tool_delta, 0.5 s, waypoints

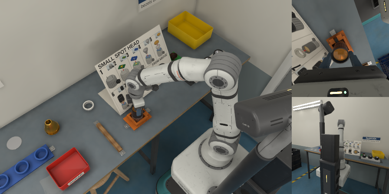R -37 1019 631, 0 100 0, 30 0 -95, 56. Base. Camera 1120, 1 83 56, 100 -1 0

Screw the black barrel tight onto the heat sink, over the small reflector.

R500499500500500558490 B500500500
